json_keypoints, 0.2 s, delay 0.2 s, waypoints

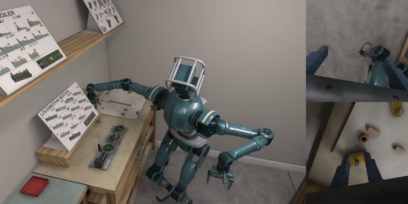R 295 -745 29, 0 0 -100, -96 28 0, 29. L 189 420 33, 0 0 -100, 42 -91 0, 110. Base. Camera 1050 703 1107, -61 -59 -54, -71 71 2
{"right": {"points": [295.4, -744.7, 148.6, 318.8, -751.7, 28.5, 271.7, -738.1, 28.6]}, "left": {"points": [189.2, 420.0, 153.1, 216.6, 360.9, 33.2, 161.8, 478.8, 33.1]}, "base": [0.0, 0.0, 0.000]}

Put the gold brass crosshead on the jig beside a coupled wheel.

{"right": {"points": [290.9, -735.5, 189.3, 307.8, -740.7, 69.3, 273.5, -731.1, 69.3]}, "left": {"points": [189.7, 420.0, 153.8, 217.1, 360.9, 33.9, 162.3, 478.8, 33.7]}, "base": [-0.3, -0.3, 0.000]}
